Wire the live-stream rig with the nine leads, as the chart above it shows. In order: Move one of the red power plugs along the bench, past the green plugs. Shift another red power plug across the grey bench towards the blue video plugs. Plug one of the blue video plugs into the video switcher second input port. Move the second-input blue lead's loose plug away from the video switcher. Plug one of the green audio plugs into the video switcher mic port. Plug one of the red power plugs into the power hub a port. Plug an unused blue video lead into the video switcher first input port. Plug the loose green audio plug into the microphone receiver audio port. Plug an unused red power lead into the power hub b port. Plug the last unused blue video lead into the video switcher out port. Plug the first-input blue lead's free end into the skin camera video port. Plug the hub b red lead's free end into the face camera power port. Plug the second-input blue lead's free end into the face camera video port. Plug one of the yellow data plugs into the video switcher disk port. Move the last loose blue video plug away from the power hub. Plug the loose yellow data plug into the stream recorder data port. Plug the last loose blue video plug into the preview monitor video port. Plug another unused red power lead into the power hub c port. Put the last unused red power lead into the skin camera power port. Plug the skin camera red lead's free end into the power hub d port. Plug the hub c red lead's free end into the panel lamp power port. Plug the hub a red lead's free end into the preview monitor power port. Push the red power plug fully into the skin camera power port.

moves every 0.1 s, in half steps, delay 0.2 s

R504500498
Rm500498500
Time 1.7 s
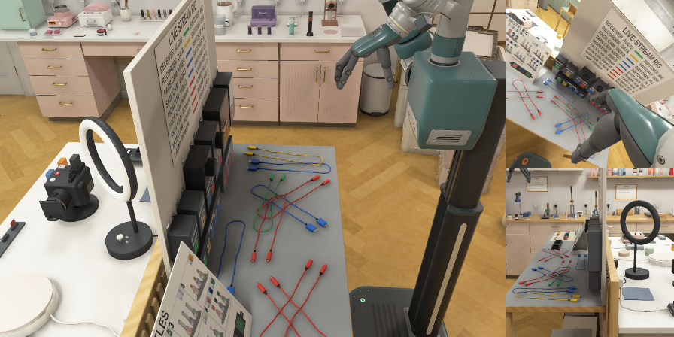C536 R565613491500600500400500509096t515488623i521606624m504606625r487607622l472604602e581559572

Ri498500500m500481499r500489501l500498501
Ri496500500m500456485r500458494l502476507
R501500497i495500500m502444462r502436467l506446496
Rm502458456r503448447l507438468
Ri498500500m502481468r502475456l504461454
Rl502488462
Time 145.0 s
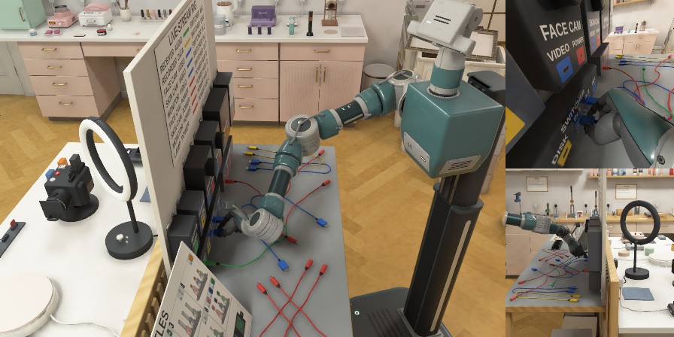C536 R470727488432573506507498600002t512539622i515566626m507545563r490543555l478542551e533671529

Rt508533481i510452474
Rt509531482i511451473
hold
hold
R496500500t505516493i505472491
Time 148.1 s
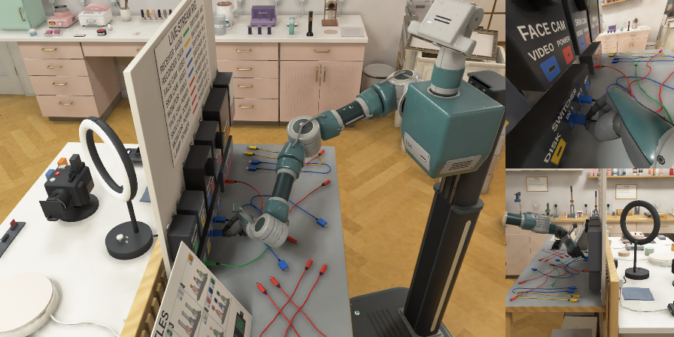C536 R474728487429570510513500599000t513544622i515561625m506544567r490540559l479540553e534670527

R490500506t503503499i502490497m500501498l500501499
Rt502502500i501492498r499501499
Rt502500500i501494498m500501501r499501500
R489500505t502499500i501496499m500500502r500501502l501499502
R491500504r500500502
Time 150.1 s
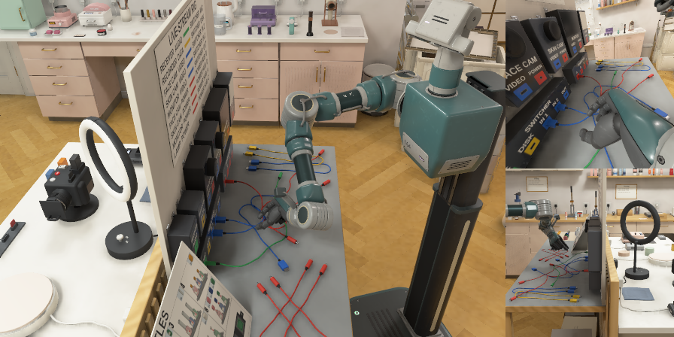C536 R503715485428569509512500599015t515525624i515568626m507543574r490540566l478539560e531651528

Re503500492
hold
hold
B501501500
B503509499
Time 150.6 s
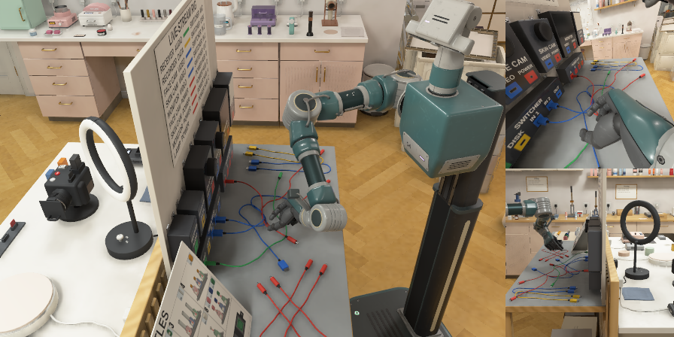C536 R509716485429570509513500599015t515525624i515568626m507543574r490540566l478539560e532648525

B507522497
B512536495
B516546495
B517550495
B516547495
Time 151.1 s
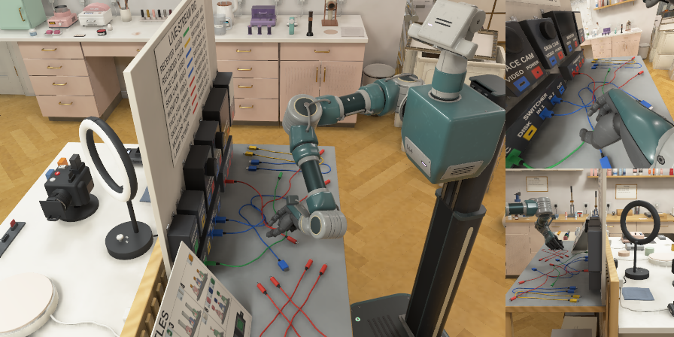C536 R508716475429570510514500599015t515525624i515568626m507543574r490540566l478539560e531648517

B513538495
B508525496
B503510498
hold
hold
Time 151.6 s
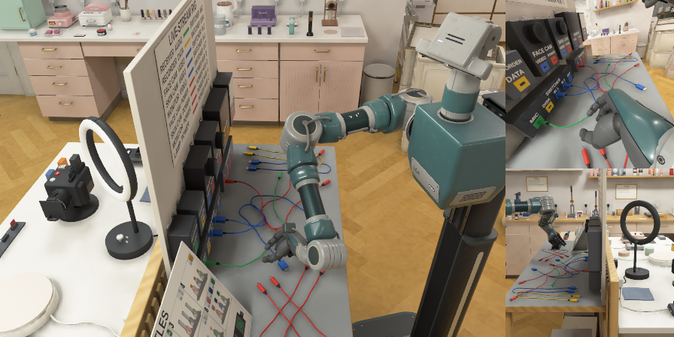C536 R505716455429570511515500599015t515525624i515568626m507543574r490540566l478539560e529648496

hold
R502500495
hold
hold
hold
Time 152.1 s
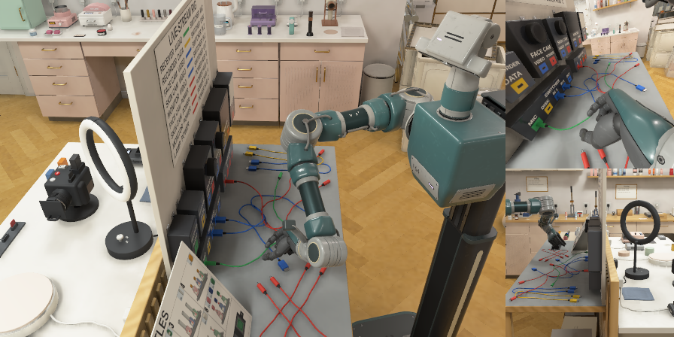C536 R505716456429570511515500599015t515525624i515568626m507543574r490540566l478539560e529648496

hold
hold
Rt500496501i499505501
Rt500485502i499517502
Rt500472501i500529500
Rt501468498i501531497
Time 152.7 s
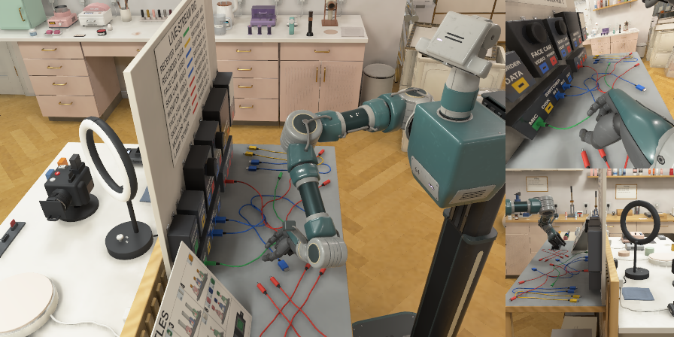C536 R505716456429570511515500599019t515523625i515571626m507543574r490540566l478539560e529648496

Rt500476496
Rt500488497
hold
hold
R507502527499510498500t500507501i500497501
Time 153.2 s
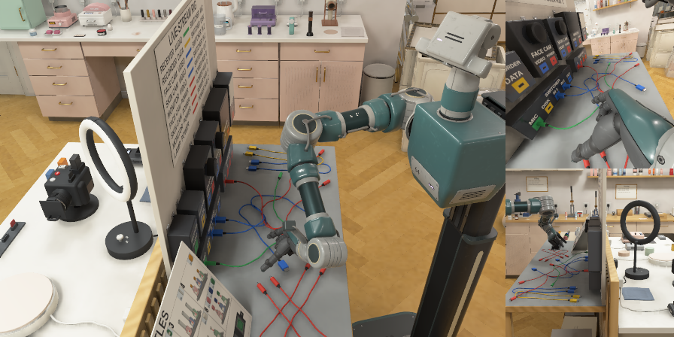C536 R505716456429570511515500599071t515488623i515605624m507543574r490540566l478539560e529648496

R509502557498522496500t500511501i499492501
R512504582500530494500t500512501i500489501
R513504594500534494500t500511499i500488500
R515506600498536494500t500511493i500488492e492452544
R514506600498538494500t500513484i500487485
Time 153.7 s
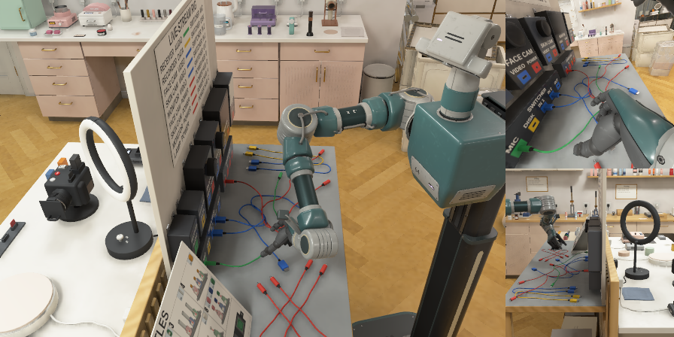C536 R507716469434572522531500595055t515500624i515595625m507543574r490540566l478539560e527647502

R515502598498538494500t501510484i501489484
R515506600497538493500t501508488i502490489e493490577
R514506600496538495500t501511495i501490496e499474576
R513504599496538495500t501511498i501490499e503482579
R515502598496538495500t501510500i500495500
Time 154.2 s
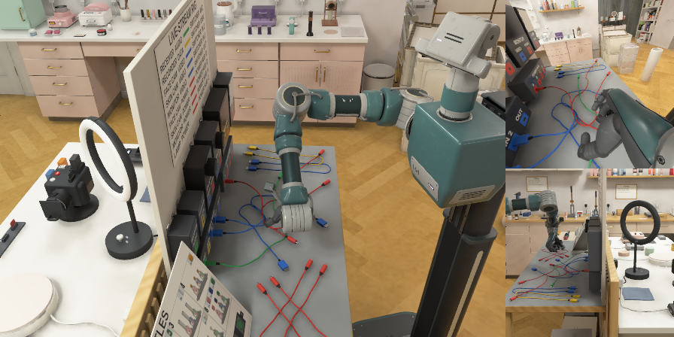C536 R510718497449576540561500579028t516517607i516576608m507543574r490540566l478539560e524640520

R515502598496538495500i501495500
R514500600494538496500t500499499i501496498r500500499l501500499
R514498600494538496500t499493500i500498500r500500501l501500500
R515498600494536496500t500499500
R517500597494536496500t501503500i500500501r500500501
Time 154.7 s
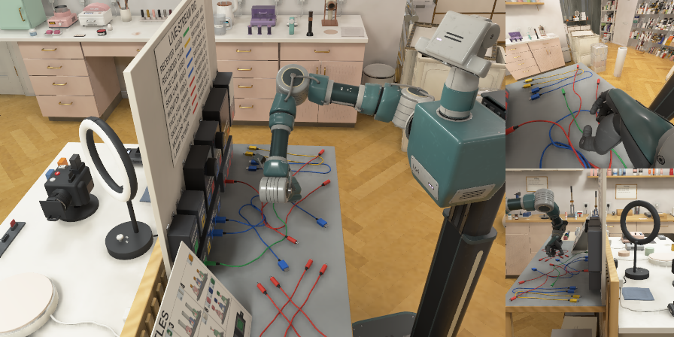C536 R514719525468580550585501553013t517526606i518566607m507543574r490540565l479539559e527637545

R515502598495538498500t501504500
R513506599495538498500t500503499i501495499r500500499
R513516594495534498500t501511496i502488495m500500497r500500497l500500498
R512526586496530500500t500502499i500498499m499500500r500500499l500499500
R508538562498520501500t500499501i499505501m500500501r500500501l500500501
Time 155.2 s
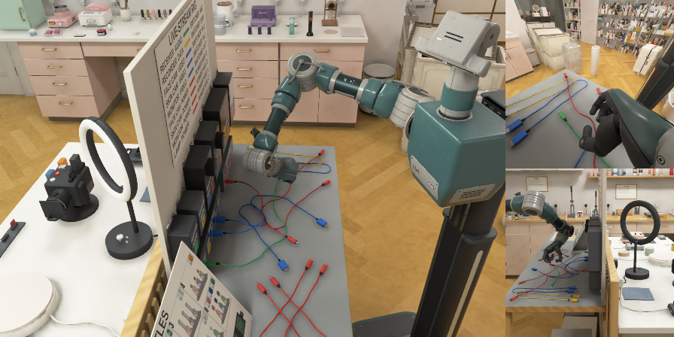C536 R518721552488584553598500521010t517528606i518563607m507543574r490540566l479539559e537638570

R505542537500510500500l500500501
R501528517i499504502
hold
hold
hold
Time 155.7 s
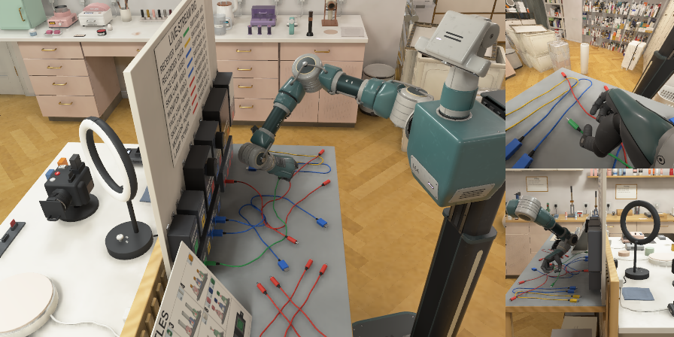C536 R519729564495585553600500509010t517529606i517566608m507543574r490540566l479539560e543643578

hold
R501516517
R500536537e510524513
R499548546e511538517
R499550539
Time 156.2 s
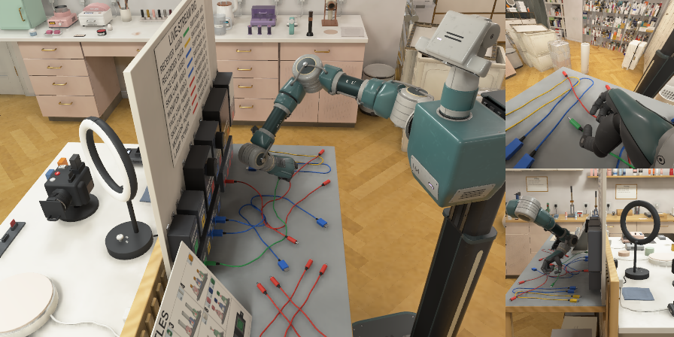C536 R519732567495585553600500509011t518529606i517566608m507543574r490540566l479539560e543643579

R501544523
R500534506
R502518499
hold
R502504499
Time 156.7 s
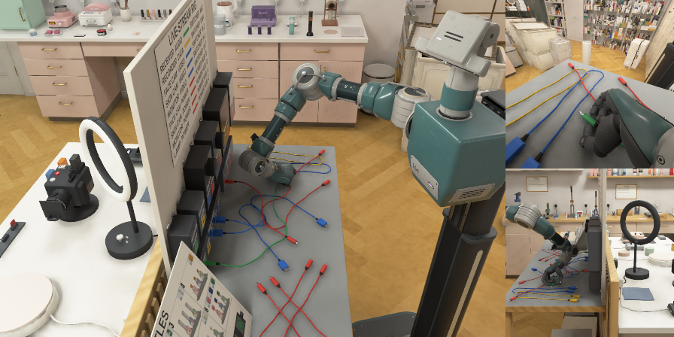C536 R518742574496585553600500509011t518529606i517566608m507543574r490540566l479539560e544651580

Rr500500499
hold
R502502499505502502500t500505500i501495500
R503500501512502502500
R503498501512500502500i501495500
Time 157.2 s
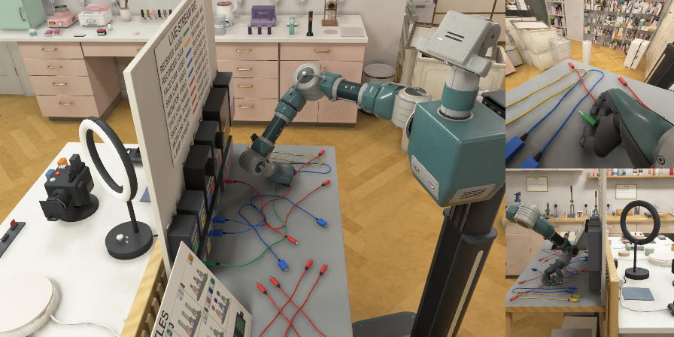C536 R518743574496585552600500509011t518529606i517565608m507543574r490540566l479539559e544651580

R503500501508500503500i501495500
R503500501i500495500
Rt500501500i500495500
R501502502503500501500t501508496i502491495m500500499r500500499l500500499
Rt502520489i504481487m500500497r500500497l500500497
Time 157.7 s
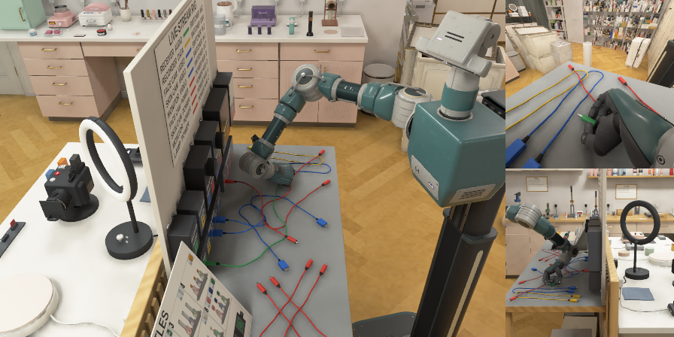C536 R518742574495582557600500509002t518533606i518558608m507543574r490540566l479539559e543651579

Rt504528480i506475478l501500497
Rm500500497r500500497
Ri506474479m500500497r500500497l501501498
R502500499m500500497l501501498
R502496499t505528479i506473478m500500497r500500497l500500498
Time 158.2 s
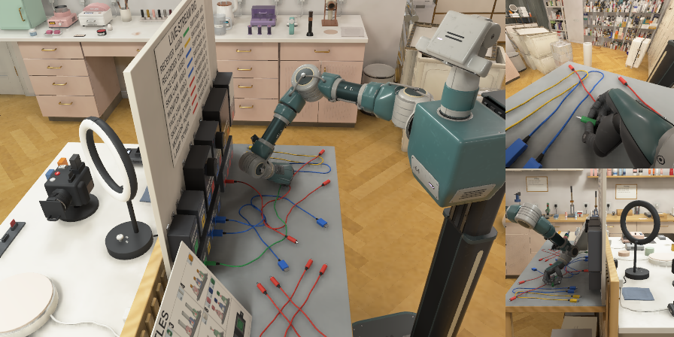C536 R518742574495582557600500509000t517535606i519557608m507543571r490540564l479539556e543651578

R503492501i507473477m500500497r500500497l500500498
R504478498
R503456497t505526481i506474479m500500497r500501497l500501498
R500436489500498500500t504522485i505477483m500500497l500501498
R498420475501492502500t503518489i504480487r500501497l500501498
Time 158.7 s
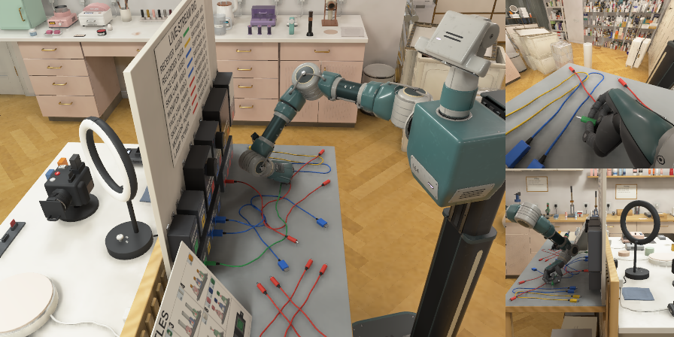C536 R518739574495582557600500509000t517536607i518557609m507543566r490540560l479540553e544650579

R493414457499488503500t503515491i504484490m500501497r500501497l500501498
R490414444499484503500t503516490i504482488m500501498
R487422432497480503500t504519488i505480486m500501499r500501499e488462481
R485430422498476505500t504522485i505478483m500501500r500502500e478464468
R484446414498474505500e472470460
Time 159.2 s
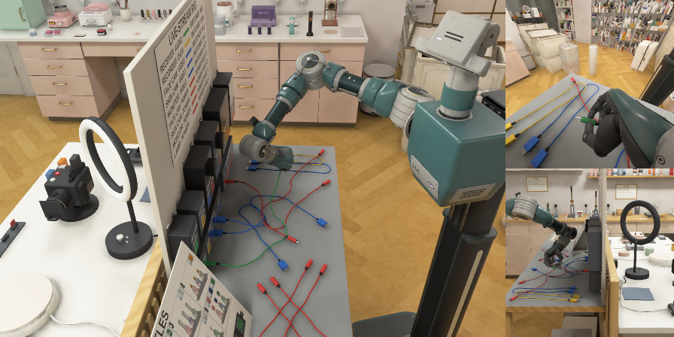C536 R516718565487582555598502519000t517535607i518556610m507544562r490542556l478542550e546642581

R482466406495472504500t503518489i504482487m500501499r499501499e466478449
R480480400495470504500t502515491i503484489
R479490398493468505500
R479494396493468505500m500500501
R481498397493470505500
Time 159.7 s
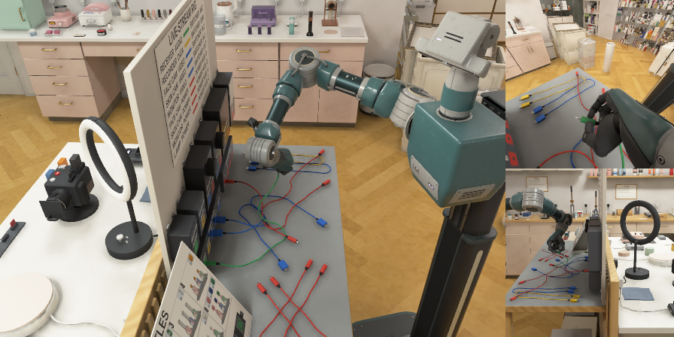C536 R510708540470583547590508543001t517535607i519556610m507546561r489543555l478542550e538634569

R481500397493468505500e470484422
R479500398493468503500e475470415
R479498398493468503500
R479498398493468503500
R479496398492468501500
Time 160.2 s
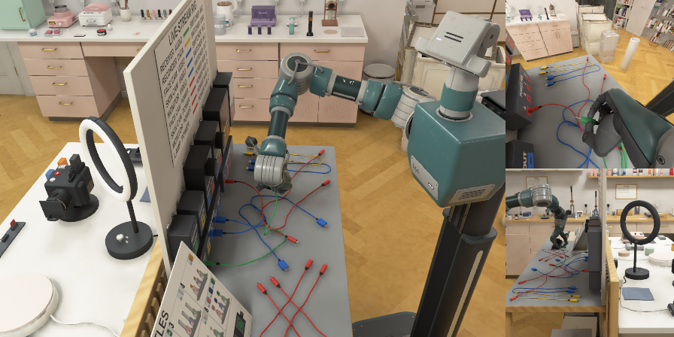C536 R504707512456584531573514567001t517535607i519556610m507546562r489543555l478542550e529630549

R479492398492468501500
R479486398492468501500
R480480400493468503500
R481476402492468501500
R481474402492468501500
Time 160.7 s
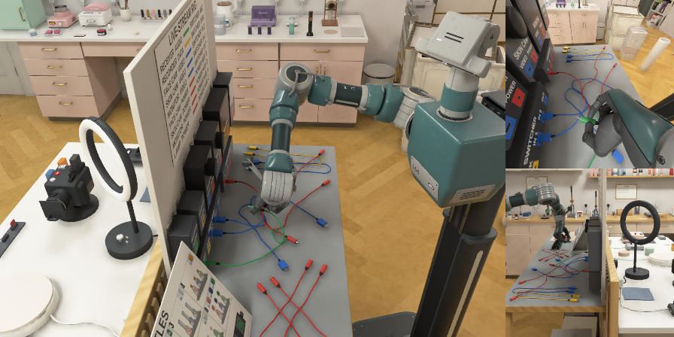C536 R497705484449585511551520584001t517535607i519556610m507546562r489543555l478542550e526630529

R481472402492468501500
R481472402491470499500t503517491i503483488r500500501
R476472402493470499500
R475476402493468499500
R465488417494472500500t503519488i504480485
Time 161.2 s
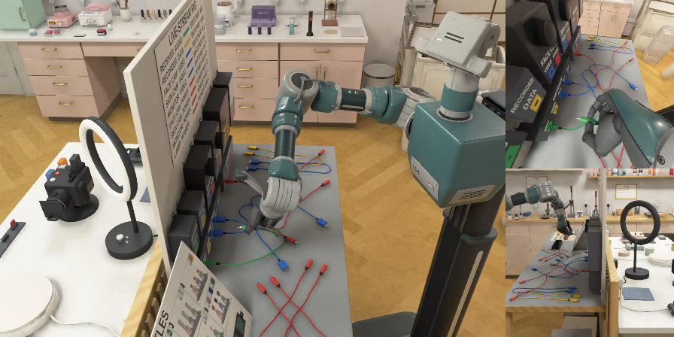C536 R491698457449585490525526593001t517535607i519556610m507546562r489543556l478542550e527628514

R453510448496482500500t504522486i505478483
R443524478497492499500t505525483i506476480
R445522499498496501500t505527481i506474477
R461512505t505529478i507472474
R484504502t505528479i507473475r500500499
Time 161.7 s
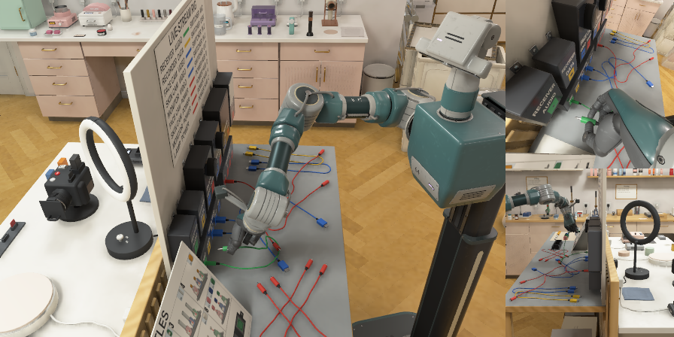C536 R479699442453586478509529595001t516535607i518556610m507546562r490543556l478542550e529632501

R500500500t505524483i506475479m500500499r500501499
Rt504520487i505479483m500500498r500501498l500501499
Rt503516490i504482487
Rt503515491i504484488r500500499
Rm500500501l501500501
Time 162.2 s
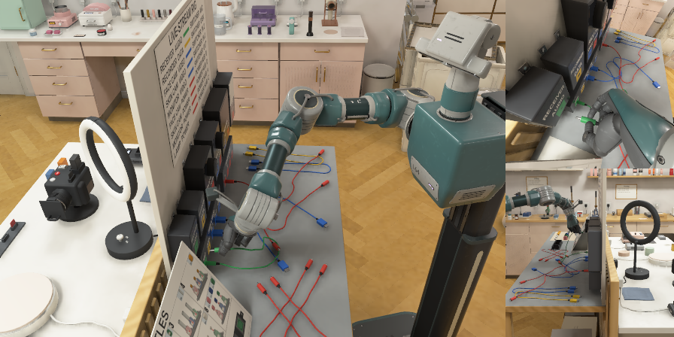C536 R476700442453585478508530595000t517536607i518556610m507546561r490544555l478542550e529634500

R503500501
hold
hold
hold
R483502505500506504500m500499501r500500501e497522493
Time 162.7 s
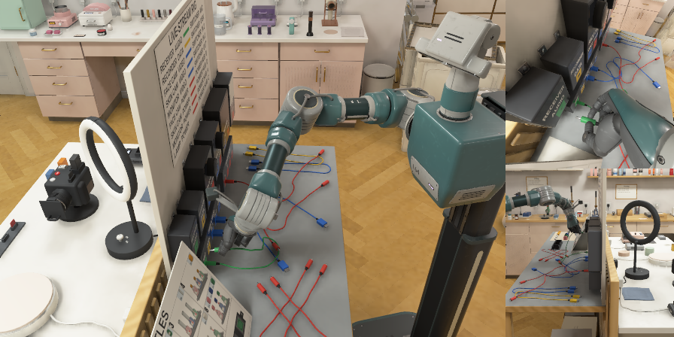C536 R476700442452585478508530595001t517535607i518556610m507546562r490544555l478543550e529634501

R465504510501512508500e497538488
R467506509500510506500e498536490
R478502505e499524492
R487498501e500518494
R492498501e499516492
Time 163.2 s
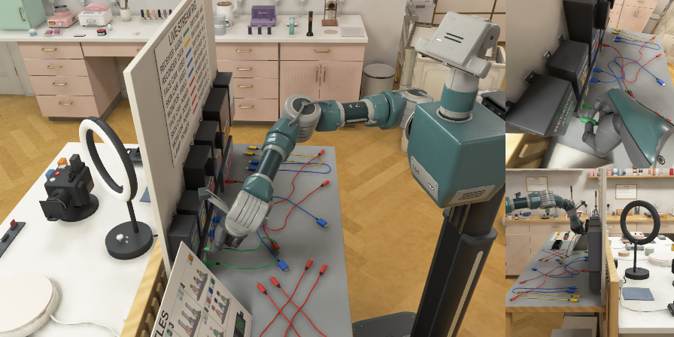C536 R469701444448583481513530595000t517535607i518556610m507545563r490544556l478543551e528639500

R496496500e500512494
R499496498e500512496
R499494498t503516490i504482487l500499500e500510496
R498494501t503519488i505480485e499512498
R498494501501500502500t504522486i506478482e500512500
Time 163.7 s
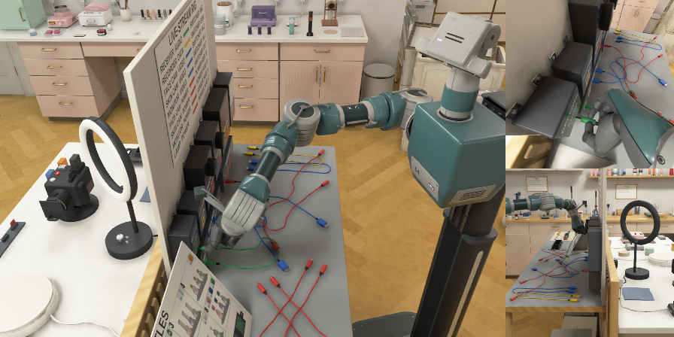C536 R467701444448583480513530595000t517535607i518556610m507545563r490544556l478542551e528642499

R498494501t504524483i506476479e500512500
Rt505527481i507474477
R498498501t506529478i508472474
hold
hold
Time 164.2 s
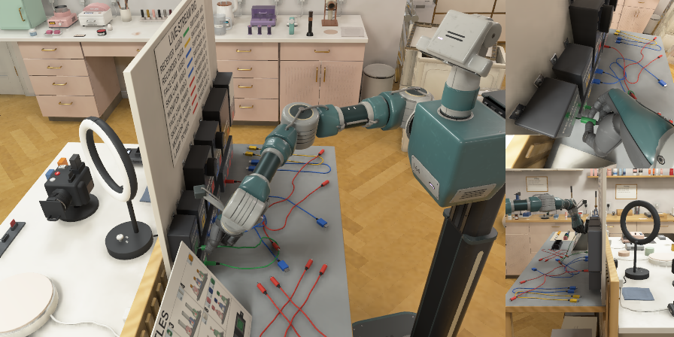C536 R467700444448583481512530595000t516536607i518557610m507545563r490543556l478542551e528645500

hold
hold
R499498503
R502498504
R502498504
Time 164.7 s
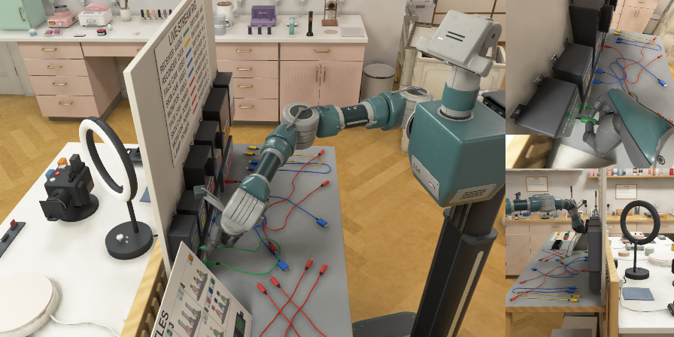C536 R467700444448583481512530595000t516536607i518557610m507545563r490543556l478542551e528645499

R500500504
R499500503
R498502501t506527480i508471473
R498502501
R499502503
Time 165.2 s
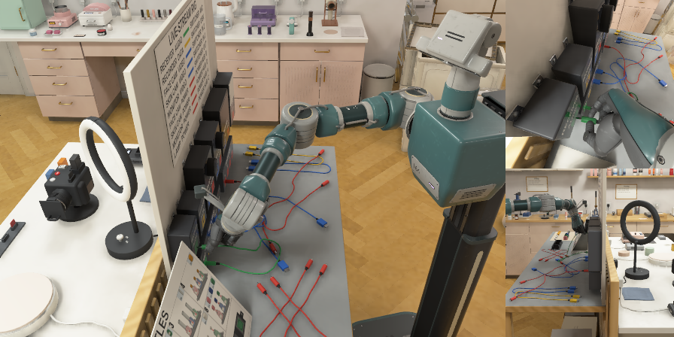C536 R467700444448583481512530595000t516537606i518558610m507545563r490543556l478542551e527645500

R499502503
hold
hold
hold
hold
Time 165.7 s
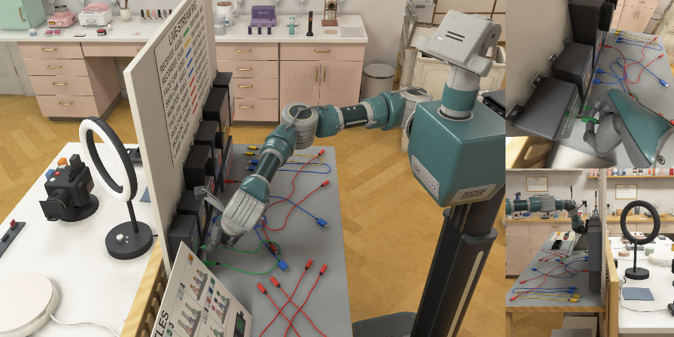C536 R467701444448583481512530595000t516537606i518558610m507545563r490543556l478542551e528645500

R500498500
Re500510496
R499498498
hold
Re500510496
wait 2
